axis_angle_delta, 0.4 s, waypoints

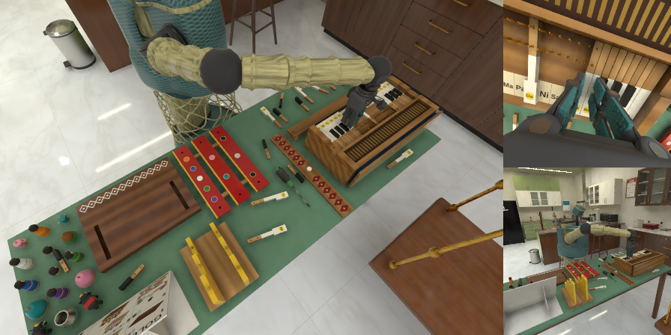R 861 -47 141, -1 0 -100, -38 -93 0, 18. Base. Camera 873 -785 890, -27 41 -87, 85 53 -1

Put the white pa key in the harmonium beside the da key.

position: -11.5 -1.8 1.4; rotation: 0.35 -0.78 -0.52 0.1; gripper: 4.8
base: 0.0 0.0 0.0
